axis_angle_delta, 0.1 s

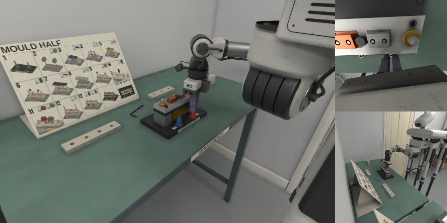R 526 -132 54, 0 1 -100, 23 -97 -1, 8. Base. Camera 138 403 418, 60 -62 -51, -70 -71 4

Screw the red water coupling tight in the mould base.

position: 0.1 0.0 0.0; rotation: 0.00 0.00 -1.00 30.0; gripper: 0.0
base: 0.0 0.0 0.0
